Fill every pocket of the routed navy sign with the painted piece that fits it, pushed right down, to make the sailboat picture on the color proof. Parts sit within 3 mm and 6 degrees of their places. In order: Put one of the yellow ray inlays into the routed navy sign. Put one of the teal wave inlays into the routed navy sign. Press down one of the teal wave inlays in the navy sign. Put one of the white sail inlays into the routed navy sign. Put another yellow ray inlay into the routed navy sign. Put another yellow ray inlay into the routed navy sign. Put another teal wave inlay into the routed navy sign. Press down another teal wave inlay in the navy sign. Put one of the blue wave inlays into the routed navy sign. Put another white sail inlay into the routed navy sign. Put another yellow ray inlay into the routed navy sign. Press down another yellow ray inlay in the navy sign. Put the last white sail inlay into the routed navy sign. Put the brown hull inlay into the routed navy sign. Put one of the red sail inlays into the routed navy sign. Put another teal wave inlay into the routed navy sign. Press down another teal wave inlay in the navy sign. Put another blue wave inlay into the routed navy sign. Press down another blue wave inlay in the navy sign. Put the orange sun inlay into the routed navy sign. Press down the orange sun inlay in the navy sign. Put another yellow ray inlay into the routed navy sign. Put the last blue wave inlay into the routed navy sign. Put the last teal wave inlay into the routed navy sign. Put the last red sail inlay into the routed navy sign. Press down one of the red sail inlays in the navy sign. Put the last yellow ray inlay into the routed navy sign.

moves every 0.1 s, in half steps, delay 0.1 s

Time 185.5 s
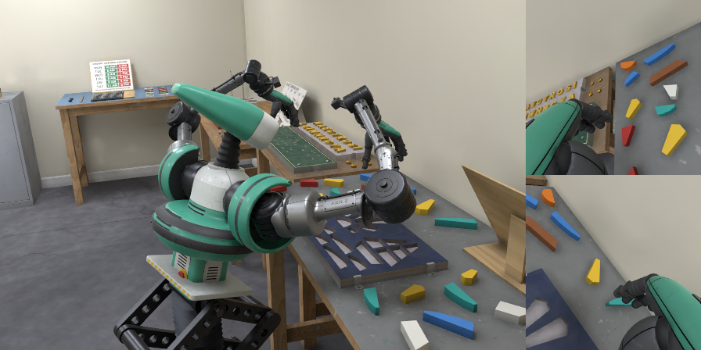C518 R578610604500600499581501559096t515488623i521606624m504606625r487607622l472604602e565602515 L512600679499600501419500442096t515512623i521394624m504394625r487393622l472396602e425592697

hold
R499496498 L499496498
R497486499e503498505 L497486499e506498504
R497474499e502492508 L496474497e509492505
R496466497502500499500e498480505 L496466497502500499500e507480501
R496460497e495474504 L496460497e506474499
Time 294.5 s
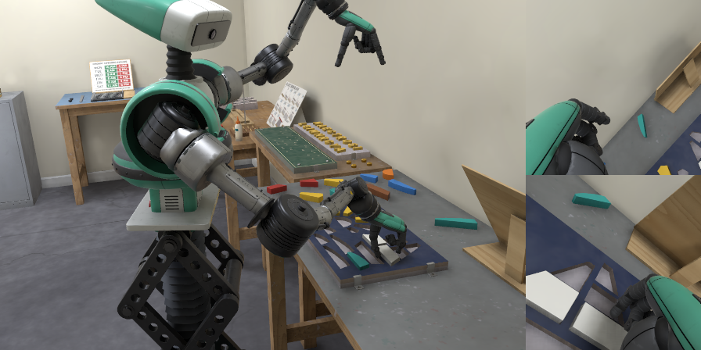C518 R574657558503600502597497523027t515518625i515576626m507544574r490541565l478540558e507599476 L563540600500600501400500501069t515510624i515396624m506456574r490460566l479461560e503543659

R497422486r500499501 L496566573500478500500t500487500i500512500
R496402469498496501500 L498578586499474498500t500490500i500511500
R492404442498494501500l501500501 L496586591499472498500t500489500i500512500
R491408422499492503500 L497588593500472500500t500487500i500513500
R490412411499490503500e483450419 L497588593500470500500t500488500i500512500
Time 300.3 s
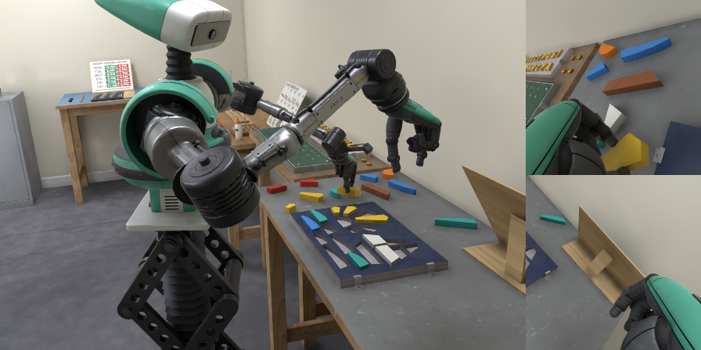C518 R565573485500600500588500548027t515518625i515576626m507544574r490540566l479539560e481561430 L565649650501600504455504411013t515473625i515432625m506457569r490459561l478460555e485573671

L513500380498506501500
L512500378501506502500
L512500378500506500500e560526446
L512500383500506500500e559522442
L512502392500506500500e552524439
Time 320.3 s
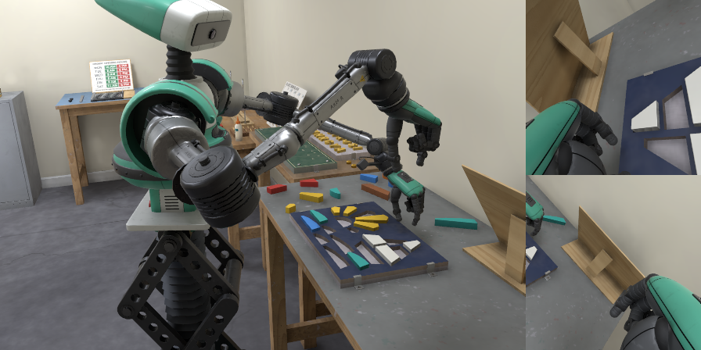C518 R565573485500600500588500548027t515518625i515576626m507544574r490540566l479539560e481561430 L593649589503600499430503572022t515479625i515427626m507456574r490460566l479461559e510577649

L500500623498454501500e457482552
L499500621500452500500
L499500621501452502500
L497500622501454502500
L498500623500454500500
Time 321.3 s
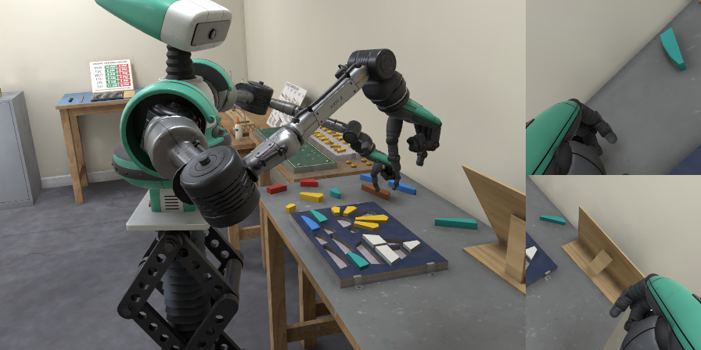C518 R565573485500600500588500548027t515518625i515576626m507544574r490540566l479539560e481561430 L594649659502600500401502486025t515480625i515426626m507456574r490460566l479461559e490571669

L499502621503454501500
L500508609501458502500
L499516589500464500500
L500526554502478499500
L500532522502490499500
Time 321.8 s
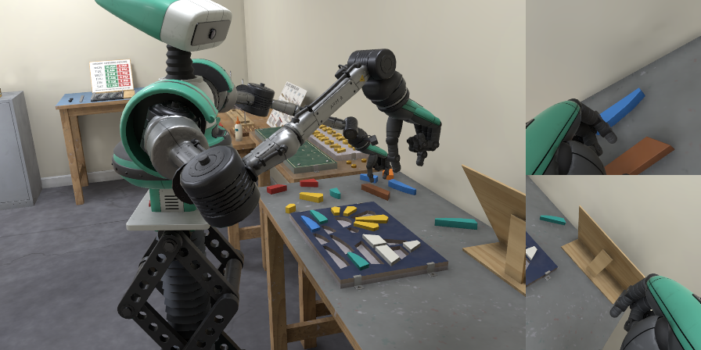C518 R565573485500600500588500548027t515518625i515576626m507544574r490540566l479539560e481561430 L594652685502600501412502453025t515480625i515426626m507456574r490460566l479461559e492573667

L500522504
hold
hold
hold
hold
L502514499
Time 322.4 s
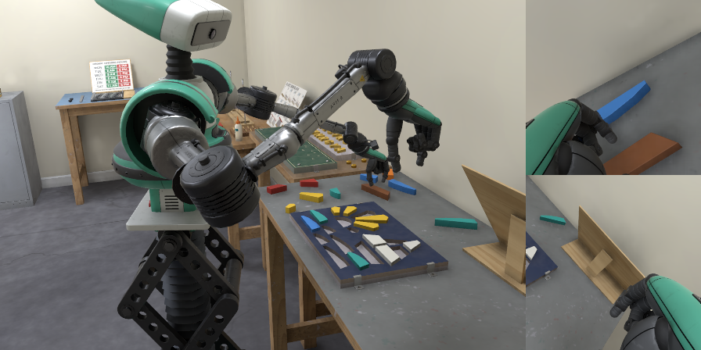C518 R565573485500600500588500548027t515518625i515576626m507544574r490540566l479539560e481561430 L594655686502600502412503452025t515480625i515426626m507456574r490460566l479461559e493575666

L502528499t500498500i500501500
L500530500t501494499i501505499m500501499r500500499
L500526500t500497500i500503500m500501500r500500499
L500514500t500495500i500505500r499500500
L498504501r500500501
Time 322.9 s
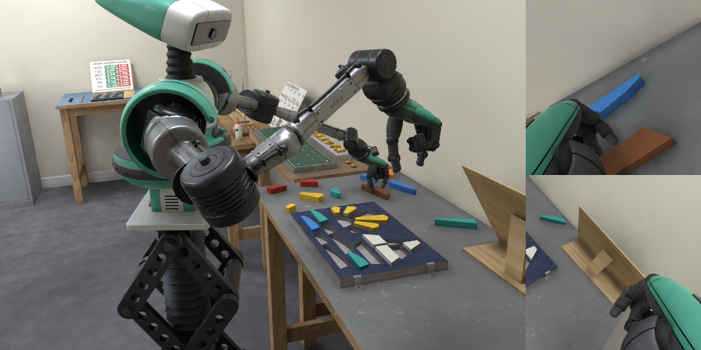C518 R565573485500600500588500548027t515518625i515576626m507544574r490540566l479539560e481561430 L594662685502600502412502452019t515477624i515429625m507457574r490460566l479461559e495578663

Lt500496500i500505500
L500500500t500496500i500505500
Lt500498499i500502499
Lt501494498i501506498m500500498r500500498l500500499
Lt501493498m500500497r500500497l500500497
L500496500i501506499m500500497
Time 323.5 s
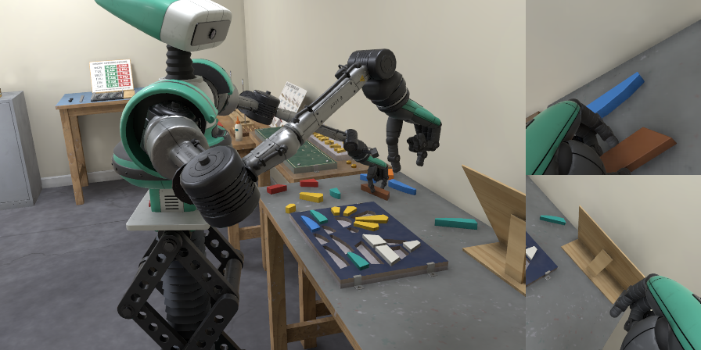C518 R565573485500600500588500548027t515518625i515576626m507544574r490540566l479539560e481561430 L594662686502600502412503452014t515474624i515432625m507457574r490460566l479461559e495578663

L500474500t500494499m500500497r500500497e495482512
L498452496500504500500m500500497r500500497l501499498e486470520
L492438475500522500500m500500497r500500497l501499498
L486438449500540500500
L481462429500556500500m500500497r500499497l500500498
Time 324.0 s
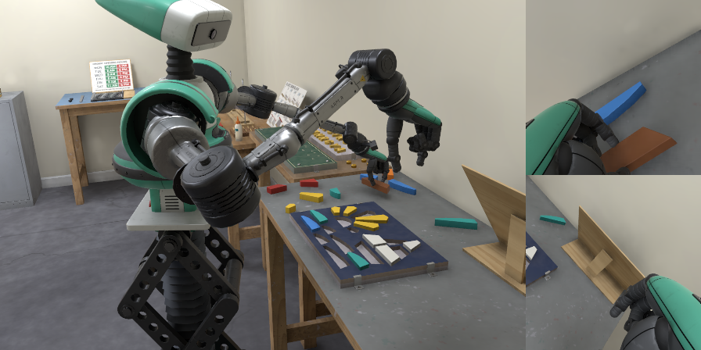C518 R565573485500600500588500548027t515518625i515576626m507544574r490540566l479539560e481561430 L594653683502600502409503459014t515473624i516432625m507457569r490460561l479460555e492573667

L479486417500568500500
L479498412500572500500
L478500410498574501500m500499499r499499499l500499499
L478500410498574501500
L478498410497572499500
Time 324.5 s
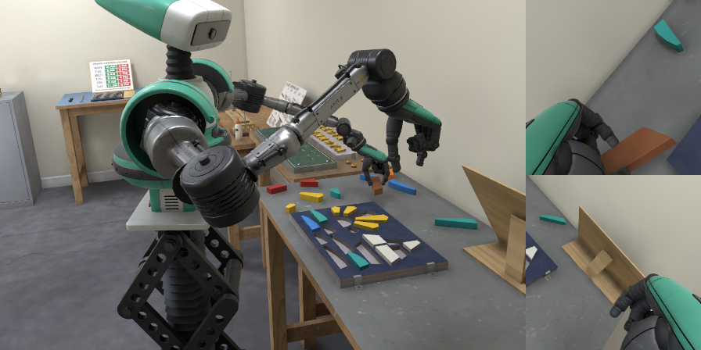C518 R565573485500600500588500548027t515518625i515576626m507544574r490540566l479539560e481561430 L587649659502600501403502524014t515473624i516432625m507456566r490459558l479459553e485571672

L477500409497572499500
L477500409498574501500e522512485
L477500409498574501500
L478500410498572501500
L477502409498572501500
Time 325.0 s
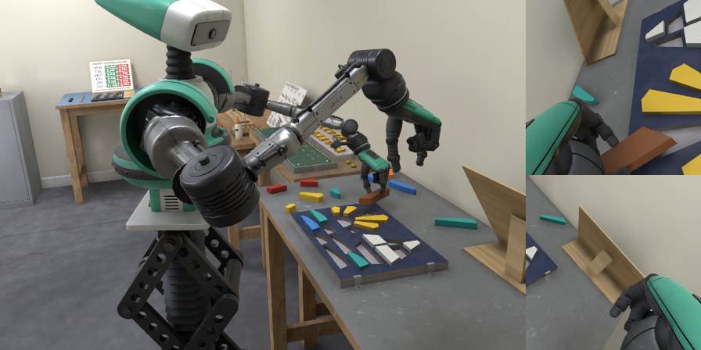C518 R565573485500600500588500548027t515518625i515576626m507544574r490540566l479539560e481561430 L581648635502600498439502580014t515473624i516432625m507456565r490458558l478459552e490575667

L478500410498572501500
L478498410498572501500
L478498410500572500500e557510452
L478500410501572502500e558506445
L478500410501572502500e558508436
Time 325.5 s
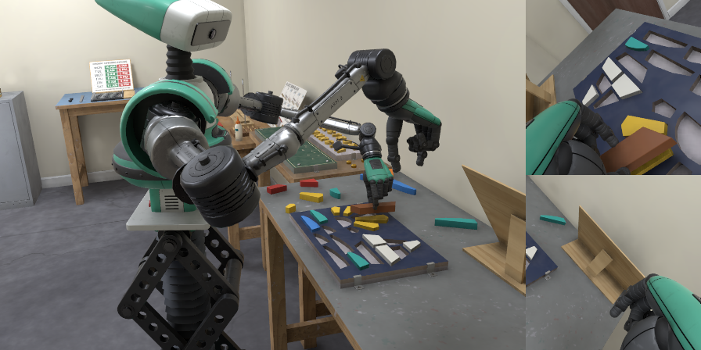C518 R565573485500600500588500548027t515518625i515576626m507544574r490540566l479539560e481561430 L574648611500600497503503600014t515473624i516432625m507456565r490458558l478459552e503579656

L477500409500572500500e555508431
L477500409500572500500e552504425
L477498411501570502500e551502417
L477498411501570502500e547500410
L478498410500570500500
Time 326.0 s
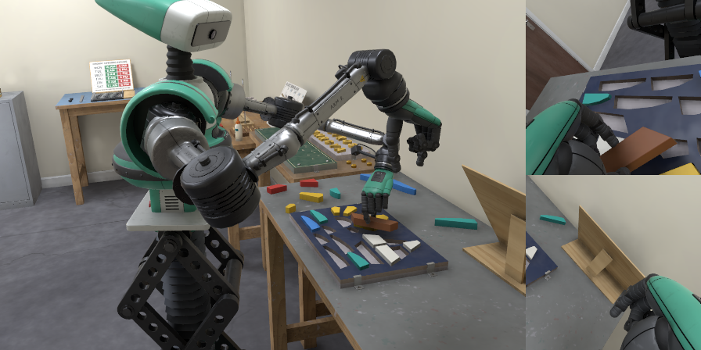C518 R565573485500600500588500548027t515518625i515576626m507544574r490540566l479539560e481561430 L568648587497600498565503576014t515473624i516432625m507456565r490458558l478459552e517580634

L477502413500570500500
L477504418500566500500
L482508427502556499500
L488518452502538499500
L494526478500518500500
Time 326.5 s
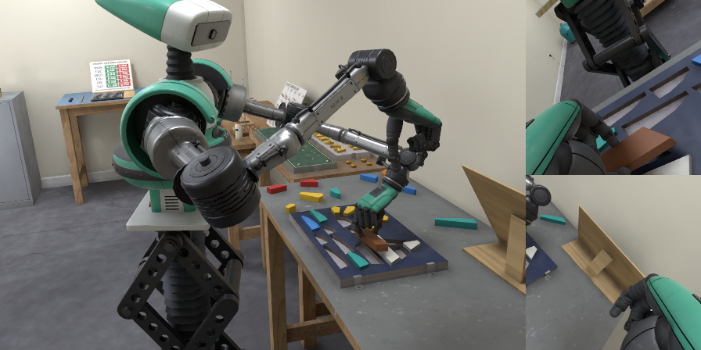C518 R565573485500600500588500548027t515518625i515576626m507544574r490540566l479539560e481561430 L562650566497600500596503526014t515473624i516432625m507456565r490458558l478459552e522580609

L497522495500506500500
hold
hold
hold
Lt502494499
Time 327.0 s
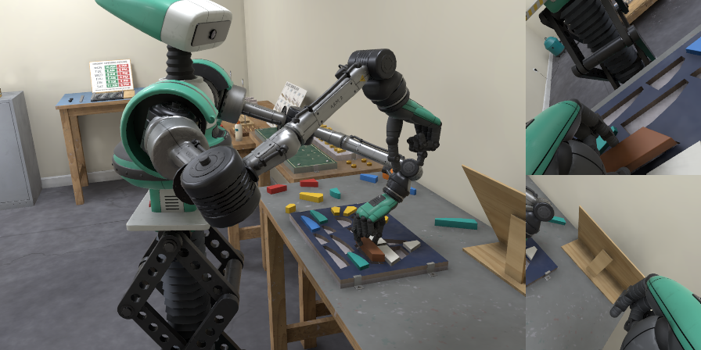C518 R565573485500600500588500548027t515518625i515576626m507544574r490540566l479539560e481561430 L562653564497600500598503522014t515473624i516432625m507456565r490458558l478459552e522581606

L498504501498498501500
L496508502496496502500
L498508501
L500506500498500501500
L500508500
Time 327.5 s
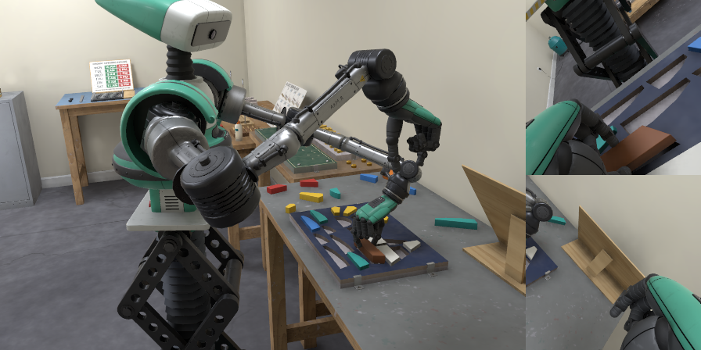C518 R565573485500600500588500548027t515518625i515576626m507544574r490540566l479539560e481561430 L561655564496600498597505523014t516473624i516432625m507456565r490458558l478459552e522582606

L500510500
L500510500
hold
hold
Lt499494499
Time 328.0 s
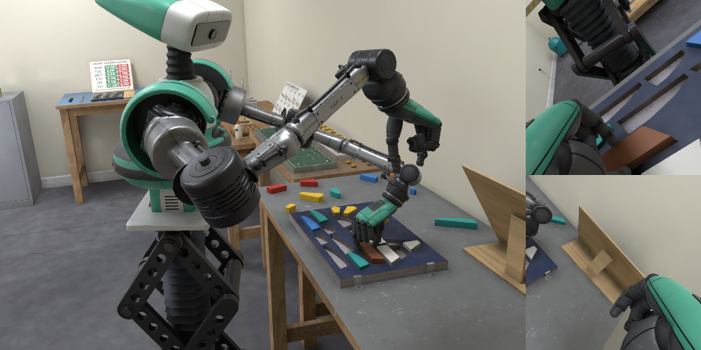C518 R565573485500600500588500548027t515518625i515576626m507544574r490540566l479539560e481561430 L561657564495600498597505523014t516473624i516432625m507456565r490458558l478459552e521583605

hold
Lt500497499i500504499
Lt501499500i500501500
Lt501501500i500499500
Lt501501500i500498500
Lt500502500i500498500
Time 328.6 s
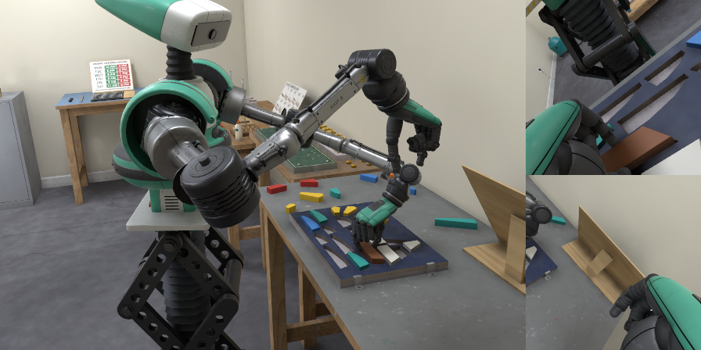C518 R565573485500600500588500548027t515518625i515576626m507544574r490540566l479539560e481561430 L561657564496600498597505523015t516474624i515431625m507456565r490458558l478459552e521583605

Lt500503500i500498500
Lt500504500
hold
Lt500504500
Lt500505501
L500496500
L500484500
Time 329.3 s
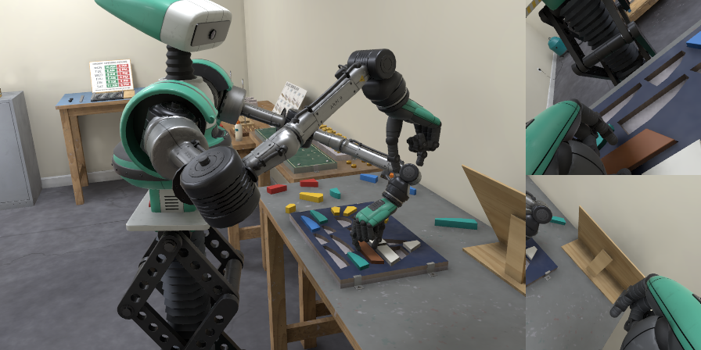C518 R565573485500600500588500548027t515518625i515576626m507544574r490540566l479539560e481561430 L561657564496600498597505523018t516475624i515429625m507456565r490458558l478459552e521583605

L500480500t501505500
L499486498t500502500m500500501r500500501l500500501
Lt500499500m500501505r500500503l500500503
Lt499498500m500500506r500500504l500500503
L500500500t499495500i500504500m499500507r500501507l501502506
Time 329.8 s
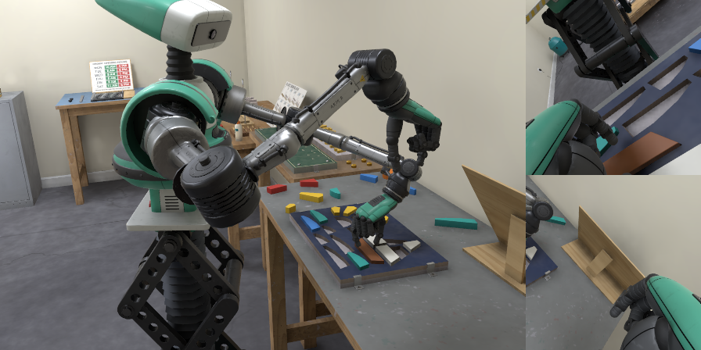C518 R565573485500600500588500548027t515518625i515576626m507544574r490540566l479539560e481561430 L561654564496600498597505523022t516480625i515429625m507457568r490459560l478459554e522582607

Lt499490500i500510500
Lt499488500i500512500
Lt500491500i500506500m500500501
Lt501495499i501505499m500500499r500500499l500500499
Lt500500499i500502500m500500501r500501500l501500500
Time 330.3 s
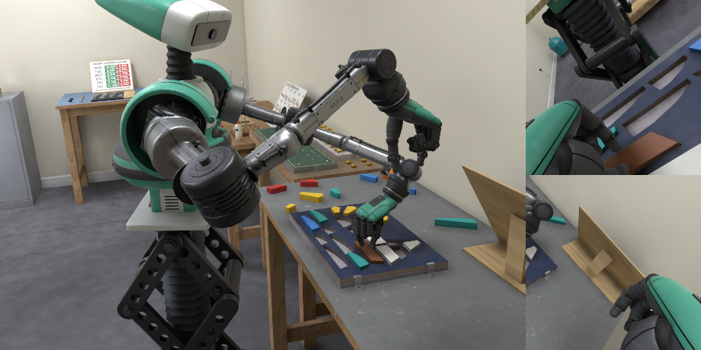C518 R565573485500600500588500548027t515518625i515576626m507544574r490540566l479539560e481561430 L561654564496600498597505523004t515467625i516439626m506456574r490460566l479461560e522582607

Lt500501500i500501500r500501500l501500500
Lt500497499i500504499m500500499r500500499l500500499
Lt501494499i501506498m500500497r500500497l500500497
Lt500498500i500501500m500501500r500499500l500500501
Li500500501m500500501r500500501l500500501
Lt499503501i499497501m500500502r500500502l500500502
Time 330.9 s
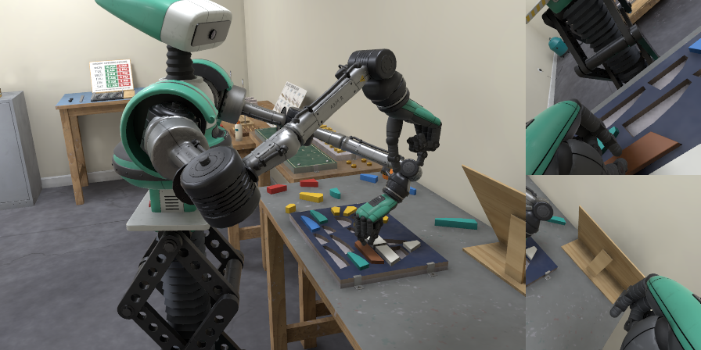C518 R565573485500600500588500548027t515518625i515576626m507544574r490540566l479539560e481561430 L561654564496600498597505523000t515464624i516443625m506457574r490460565l479461559e522582607

Lt499500500i500501500
Li500499500
L500502500t500499500
L500508500
L500512500
L500512500
L500508500
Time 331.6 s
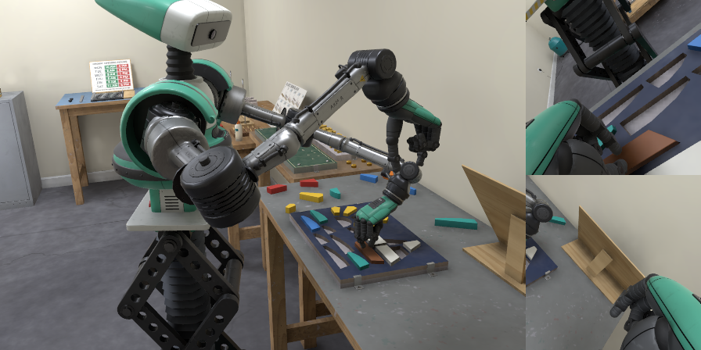C518 R565573485500600500588500548027t515518625i515576626m507544574r490540566l479539560e481561430 L561656564495600498597505523000t515464624i516443625m506456574r490460566l478461560e521583605

hold
hold
L499478503500498500500
L501458511500492500500t500504501i499495501e508480543
L510460542500470500500t500509500i499490500e502482577
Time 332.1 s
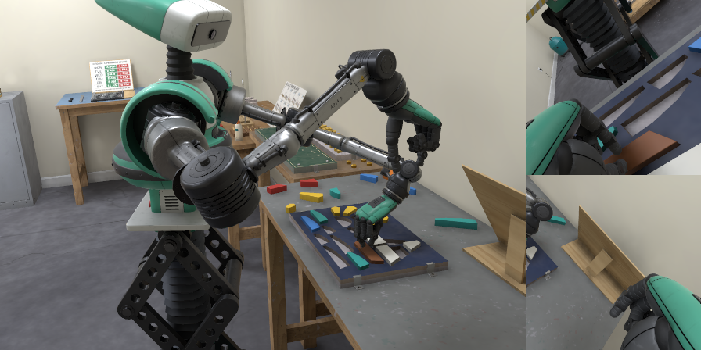C518 R565573485500600500588500548027t515518625i515576626m507544574r490540566l479539560e481561430 L561653564496600498597505524000t515464624i516443625m506456574r490460566l478461560e521582606

L516478573500448500500t500514500i499485500e488494602
L518490591498436501500t500513500i499487500e475502613
L521496597498430501500t500509500
L520500599500428500500
L521498597500430500500
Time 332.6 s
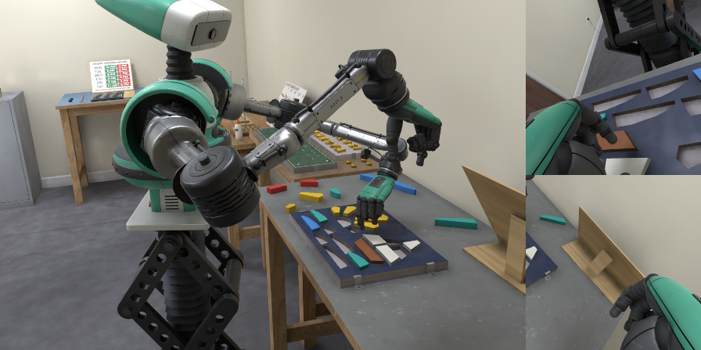C518 R565573485500600500588500548027t515518625i515576626m507544574r490540566l479539560e481561430 L567649588498600497566504575024t515480624i515426626m506456574r490460566l478461560e515581638

L520500595500430500500
L520500595498430501500e447490577
L519500598500430500500
L516498597500430500500
L513500594500430500500
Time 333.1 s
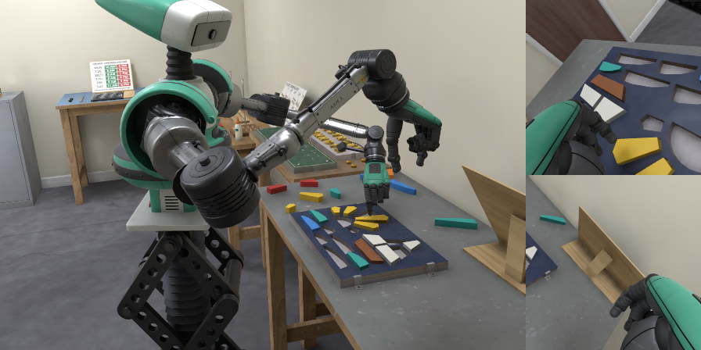C518 R565573485500600500588500548027t515518625i515576626m507544574r490540566l479539560e481561430 L573649614500600496506504600025t515481624i515426626m506456574r490460566l478461560e501579658

L510500593500430500500
L506498590500430500500
L501498589500430500500
L498500586500430500500e442468540
L493500586502430499500
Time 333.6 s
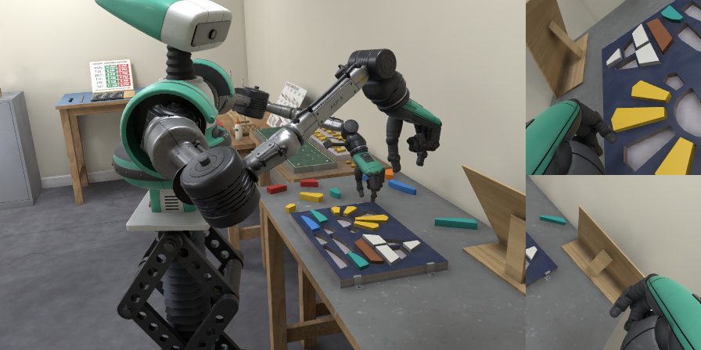C518 R565573485500600500588500548027t515518625i515576626m507544574r490540566l479539560e481561430 L574649638502600497443503582025t515481624i515426626m506456574r490460566l478461560e485573671

L489500586502430499500
L485500583499430498500
L481500580500430500500
L476500579500430500500
L472500574500430500500
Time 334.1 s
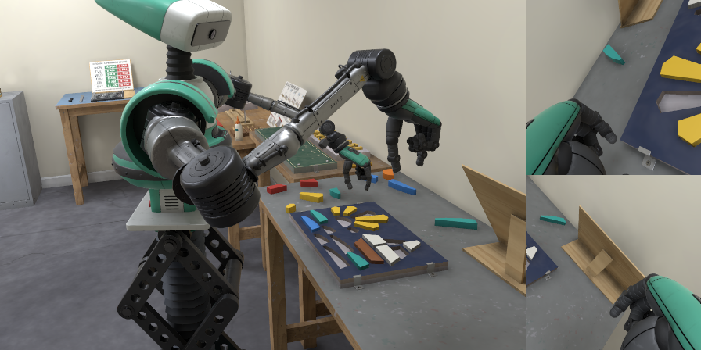C518 R565573485500600500588500548027t515518625i515576626m507544574r490540566l479539560e481561430 L570649661504600500404503529025t515481624i515426626m506456574r490460566l478461560e471565678

L469500573500432500500
L465500573501430502500
L460500573501428502500
L458498574500428500500
L455500571500428500500
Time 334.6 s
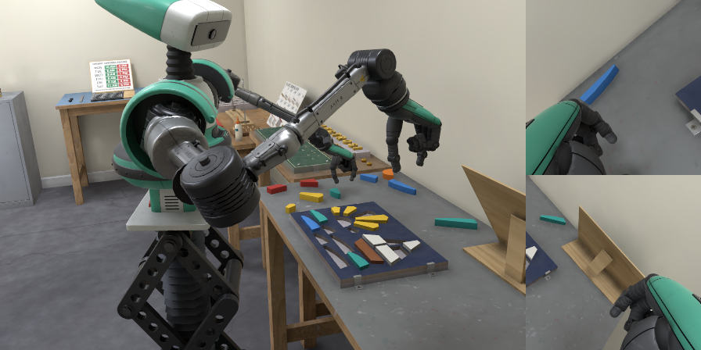C518 R565573485500600500588500548027t515518625i515576626m507544574r490540566l479539560e481561430 L562649679503600502404503472025t515481624i515426626m506456574r490460566l478461560e463561680

L452500570500428500500
L449500569500428500500
L449500569501428502500
L449500569501428502500
L449500569499428503500
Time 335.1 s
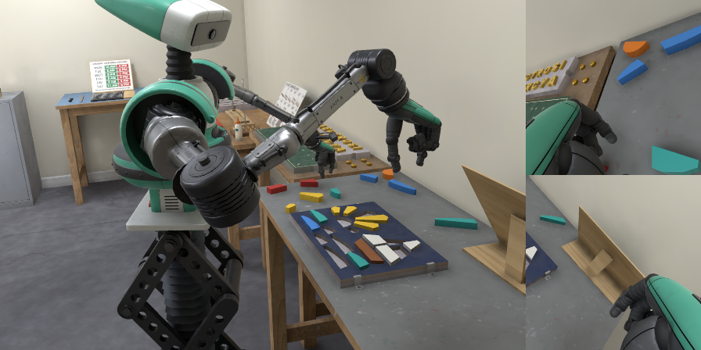C518 R565573485500600500588500548027t515518625i515576626m507544574r490540566l479539560e481561430 L547649700502600504448504415025t515481624i515426626m506456574r490460566l478461560e459558680

L449502569499428503500
L453508563499434503500
L458516554498442501500
L473526536500460500500
L486532518501480502500
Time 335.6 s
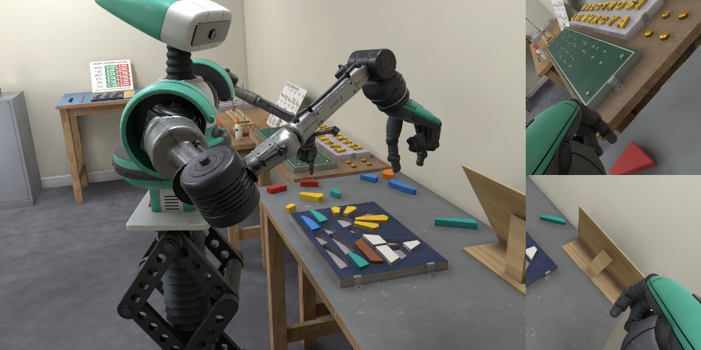C518 R565573485500600500588500548027t515518625i515576626m507544574r490540566l479539560e481561430 L536652716500600503500503400025t515481624i515426626m506456574r490460566l478461560e463561680

L495524504
hold
hold
hold
L500514500
L500528500t500498500i500502500
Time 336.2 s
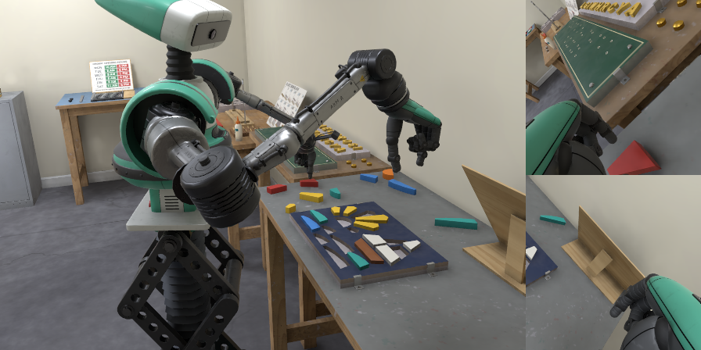C518 R565573485500600500588500548027t515518625i515576626m507544574r490540566l479539560e481561430 L536655717499600504503504400025t515481624i515426626m506456574r490460566l478461560e465563679

L500532500
L501526502t500497500i500504500
L500516500t500495500i500507500
hold
Lt500496500i500507499
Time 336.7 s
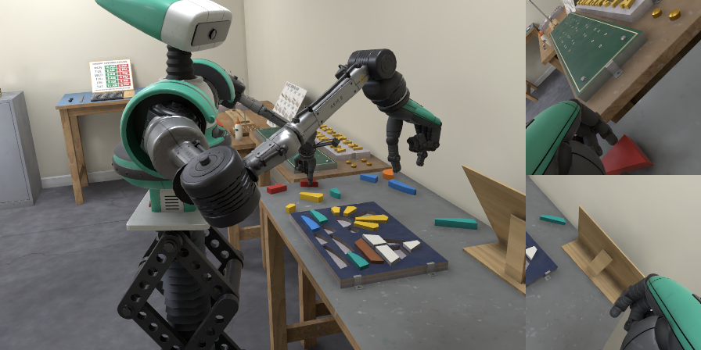C518 R565573485500600500588500548027t515518625i515576626m507544574r490540566l479539560e481561430 L536662717499600503503504400018t515477624i515431626m506457574r490460566l478461560e467566679

Lt500499500
Lt500496499i500506498m500500499r500500499l500500499
L500494500i501505499m500500497r500500497l501499498
L502474499t501495499l501500497
L502452495500502500500m500500497r500500497l501500497
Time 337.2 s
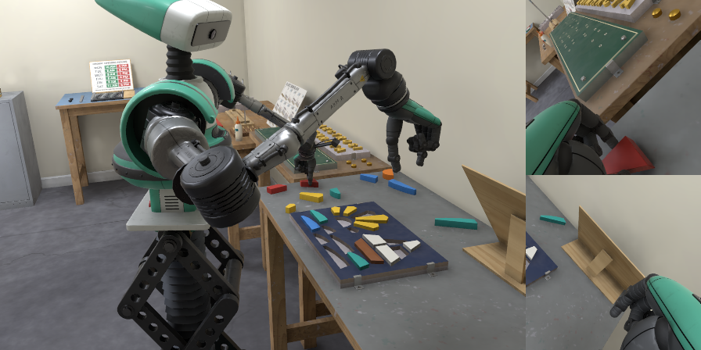C518 R565573485500600500588500548027t515518625i515576626m507544574r490540566l479539560e481561430 L536661717499600503503504400016t515476624i515434625m506456572r490460564l479461558e466565679

L509440469500520500500m500500497r500499498l500500498
L521444438500542500500t500495499r500499498
L531464413500558500500
L537488397500568500500
L538500392500572500500
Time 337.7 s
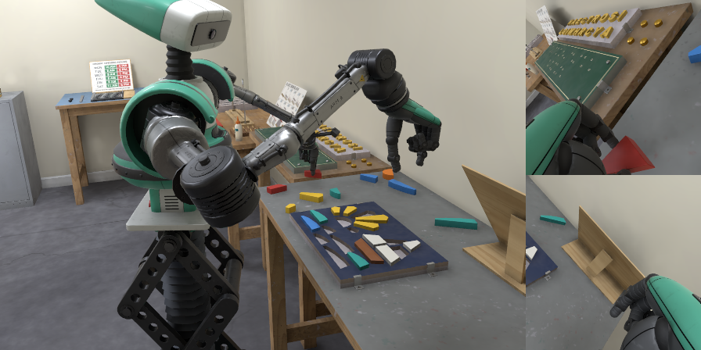C518 R565573485500600500588500548027t515518625i515576626m507544574r490540566l479539560e481561430 L541648702500600504469504405015t515476624i515434625m506456569r490459561l479461556e459558680

L540502391497572499500
L538502392497572499500
L538500392500574500500
L538500392500574500500
L540500391497574499500
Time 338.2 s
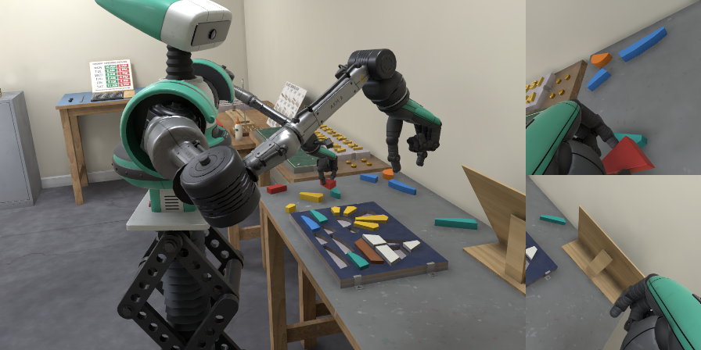C518 R565573485500600500588500548027t515518625i515576626m507544574r490540566l479539560e481561430 L551649672502600503416503446015t515476624i515434625m506456569r490459561l479461556e459558680

L540500391497572499500
L538500392498572501500
L540500391498574501500e541524493
L540500391499574498500e552524488
L543498392499572498500
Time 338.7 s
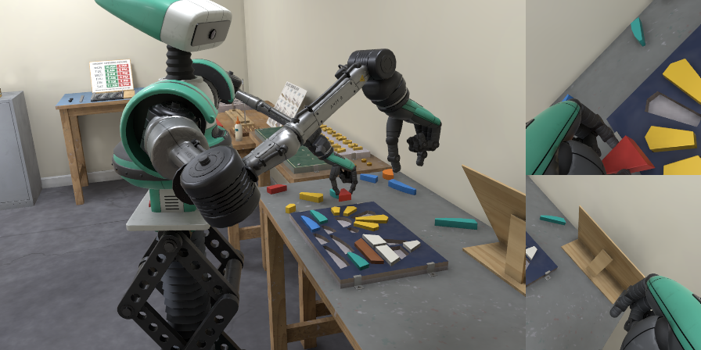C518 R565573485500600500588500548027t515518625i515576626m507544574r490540566l479539560e481561430 L561649642502600500401502512015t515476624i515434625m506456569r490459561l479461556e469564678

L540500391498572501500
L540498391498572501500
L540498391500574500500
L539498389499574498500
L539498389499574498500
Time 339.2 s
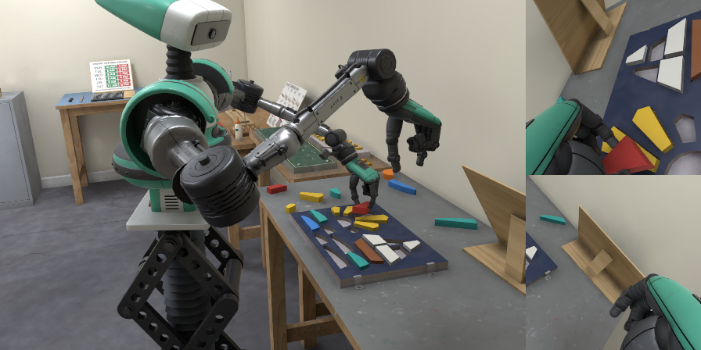C518 R565573485500600500588500548027t515518625i515576626m507544574r490540566l479539560e481561430 L570649615501600499426501567015t515476624i515434625m506456569r490459561l479461556e485571671

L538498390500574500500e591534422
L538498392500572500500e593526408
L537502397499566498500e586520398
L530508412499558498500
L518520442499540498500
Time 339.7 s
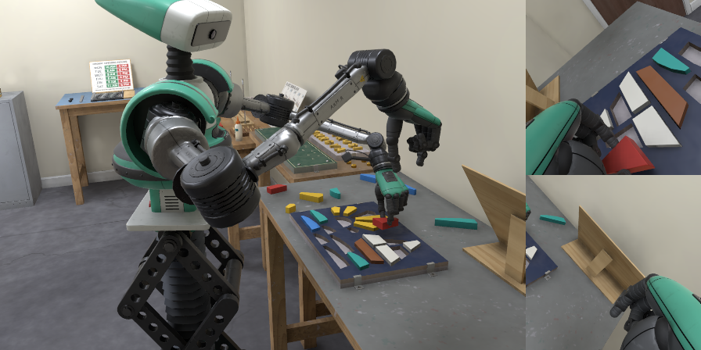C518 R565573485500600500588500548027t515518625i515576626m507544574r490540566l479539560e481561430 L581650584499600498489502599015t515475624i515434625m506456569r490459561l479461556e512581643

L507530474500518500500
L502522495502506499500
hold
hold
hold
